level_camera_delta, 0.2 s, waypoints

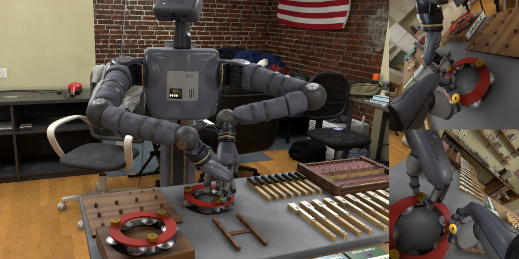R 88 535 1138, -1 100 -1, 100 1 8, 17, tips 14 29 124, 23 61 125, 6 63 125, -9 40 58, -21 40 52. L 106 536 1257, 1 100 0, 3 0 100, 17, tips 16 -31 124, 24 -63 125, 6 -63 125, -10 -41 59, -21 -40 53. Base. Camera 584, 1 27 96, 100 -3 0

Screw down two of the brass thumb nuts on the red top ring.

R500500500501536500485t502510497i499497499m500495498r500500500l500500500 L499500500500536500485t500487496i499504499m500507497r500499499l500499499 B500500500
